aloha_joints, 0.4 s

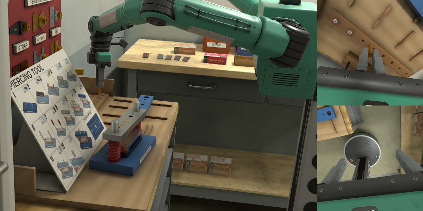R joints 120 51 -86 124 -59 101 -104, 410 -204 340, 0 1 -100, 0 -100 -1, 110. L joints 106 18 -120 75 -68 71 82, 690 95 110, 0 0 -100, -52 85 0, 10. Torso joints 615. Base. Camera 254 1670 566, 13 -94 -31, -99 -16 6
[1.853, 0.307, -2.088, 1.317, -1.188, 1.241, 1.424, 0.09, 2.087, 0.896, -1.501, 2.158, -1.037, 1.764, -1.813, 1.00, 0.615, 0.000, 0.000, 0.000]

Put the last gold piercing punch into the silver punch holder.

[1.956, 0.529, -2.109, 1.550, -1.217, 1.261, 1.420, 0.00, 2.087, 0.896, -1.501, 2.157, -1.037, 1.765, -1.814, 1.00, 0.615, 0.000, 0.000, 0.000]
